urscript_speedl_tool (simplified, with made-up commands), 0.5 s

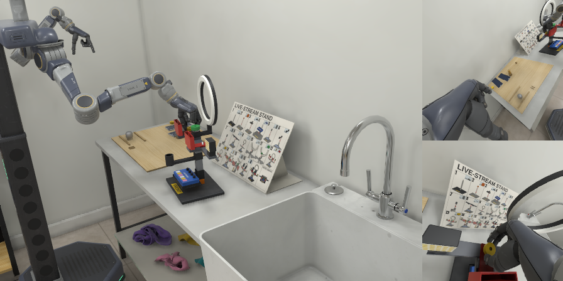R -133 588 1716, 1 100 -1, 100 -1 -8, 23, tips 15 27 125, 24 65 126, 6 65 126, -10 40 66, -22 40 59. L -709 333 2343, 1 98 -18, -100 0 -9, 62, tips 15 5 124, 15 -99 126, 6 -44 74, -10 -40 66, -21 -40 59. Base. Camera 828, -3 36 93, 100 8 0

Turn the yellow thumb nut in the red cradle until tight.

right: speedl(in_tool([0.001, 0.000, 0.000, 0.01, -0.01, 0.65]), a=5)
right: rq_move(239)
right: set_thumb([0.002, 0.023, -0.008])
right: set_index([-0.002, -0.013, -0.004])
right: set_middle([-0.001, -0.013, -0.005])
right: set_ring([0.000, 0.000, -0.007])
right: set_little([0.001, 0.000, -0.008])
left: speedl(in_tool([-0.001, 0.000, 0.000, 0.00, 0.00, 0.00]), a=5)
left: rq_move(92)
left: set_thumb([0.000, 0.000, 0.000])
left: set_index([0.000, 0.000, 0.000])
left: set_middle([0.000, 0.000, 0.000])
left: set_ring([0.000, 0.000, 0.000])
left: set_little([0.000, 0.000, 0.000])
set_base([0.000, 0.000, 0.000])
